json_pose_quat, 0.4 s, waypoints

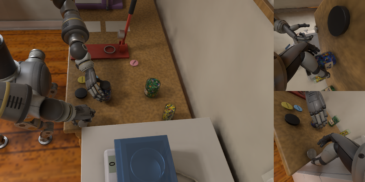R 502 -479 44, 0 0 -100, 87 49 0, 49, tips 12 9 105, 20 71 106, 5 70 105, -8 34 56, -18 33 50. L 590 -347 46, 76 -24 -61, 33 94 4, 74, tips 13 4 104, 17 -83 106, 3 -83 106, -11 -83 102, -23 -80 90. Camera 588 -945 835, 15 59 -79, 99 -13 9
{"right": {"position": [0.502, -0.479, 0.044], "rotation": [0.001, 0.504, 0.864, 0.000], "gripper": 0.049, "thumb": [0.012, 0.009, 0.105], "index": [0.020, 0.071, 0.106], "middle": [0.005, 0.070, 0.105], "ring": [-0.008, 0.034, 0.056], "little": [-0.018, 0.033, 0.050]}, "left": {"position": [0.590, -0.347, 0.046], "rotation": [0.440, 0.160, 0.882, -0.055], "gripper": 0.074, "thumb": [0.013, 0.004, 0.104], "index": [0.017, -0.083, 0.106], "middle": [0.003, -0.083, 0.106], "ring": [-0.011, -0.083, 0.102], "little": [-0.023, -0.080, 0.090]}}

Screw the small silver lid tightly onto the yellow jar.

{"right": {"position": [0.502, -0.479, 0.015], "rotation": [0.002, 0.500, 0.866, 0.000], "gripper": 0.036, "thumb": [0.013, 0.017, 0.105], "index": [0.020, 0.063, 0.105], "middle": [0.005, 0.062, 0.105]}, "left": {"position": [0.550, -0.333, 0.078], "rotation": [0.431, 0.159, 0.887, -0.054], "gripper": 0.075, "little": [-0.024, -0.082, 0.088]}}
